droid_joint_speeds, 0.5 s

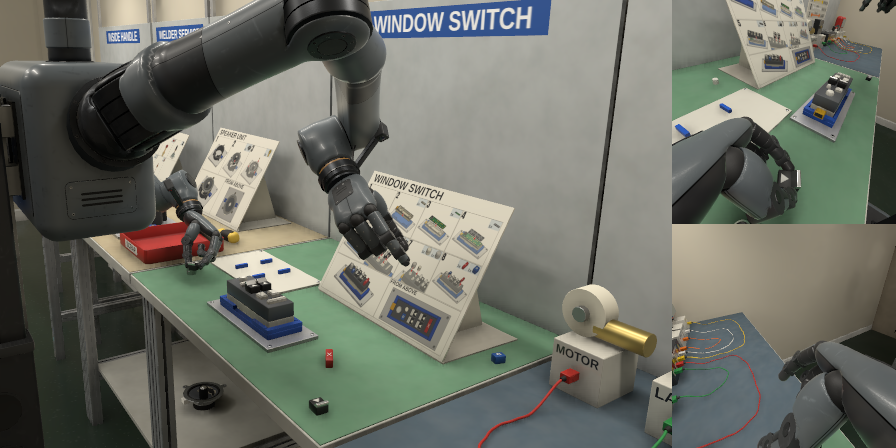R joints 115 84 -125 126 -105 106 24, 397 -377 246, 44 -46 -77, -71 -70 1, 45, tips 17 4 124, 27 88 125, 6 44 75, -13 40 66. L joints 43 94 -97 100 -17 46 112, 351 289 46, -52 -42 -74, -75 65 15, 5, tips 15 -31 123, 25 -61 124, 6 -44 70, -13 -40 62. Torso joints 734. Base. Camera -178 -1046 521, 55 79 -26, 82 -57 2

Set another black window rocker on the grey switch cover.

[0.00, 0.00, 0.00, 0.00, 0.00, 0.00, 0.00, 0.53, 0.000, 0.000, 0.000, 0.000, 0.000, 0.000, 0.000, 0.000, 0.000, 0.000, 0.000, 0.000, 0.46, -0.23, 0.07, -0.02, -0.66, 0.60, 0.25, 1.00, 0.002, 0.000, 0.000, 0.000, 0.000, 0.000, 0.000, 0.000, -0.010, 0.000, -0.002, -0.008, 0.000, 0.000, 0.000, 0.000]
